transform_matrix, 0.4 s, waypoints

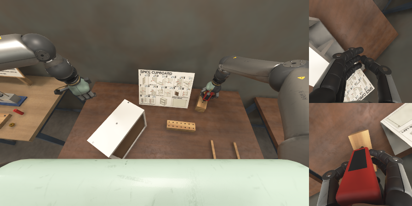R 629 -404 153, 2 -4 -100, 59 81 -2, 37, tips 0 -21 143, 23 28 146, 0 33 147, -23 -15 137. L 496 357 350, 22 8 -97, 87 44 23, 0, tips 0 8 144, 23 -2 146, 0 -6 147, -23 -2 145. Base. Head 0 57. Camera 126 1 846, 54 0 -84, 0 -100 0
right matrix: -0.806 0.591 0.020 0.629 0.590 0.806 -0.037 -0.404 -0.038 -0.018 -0.999 0.153; gripper: 0.037; thumb: 0.000 -0.021 0.143; index: 0.023 0.028 0.146; middle: 0.000 0.033 0.147; ring: -0.023 -0.015 0.137
left matrix: -0.449 0.867 0.217 0.496 0.893 0.441 0.083 0.357 -0.024 0.231 -0.973 0.350; gripper: 0.000; thumb: 0.000 0.008 0.144; index: 0.023 -0.002 0.146; middle: 0.000 -0.006 0.147; ring: -0.023 -0.002 0.145
base: 0.000 0.000 0.000
head: 0.001 1.000

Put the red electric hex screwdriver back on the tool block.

right matrix: -0.806 0.592 0.020 0.627 0.591 0.806 -0.041 -0.405 -0.040 -0.021 -0.999 0.149; gripper: 0.022; thumb: 0.000 0.014 0.124; index: 0.023 0.003 0.139; middle: 0.000 0.003 0.139; ring: -0.023 -0.016 0.137
left matrix: -0.448 0.867 0.218 0.495 0.894 0.441 0.084 0.357 -0.023 0.232 -0.972 0.351; thumb: 0.000 0.006 0.143; middle: 0.000 -0.002 0.145; ring: -0.023 -0.002 0.146
base: 0.000 0.000 -0.001
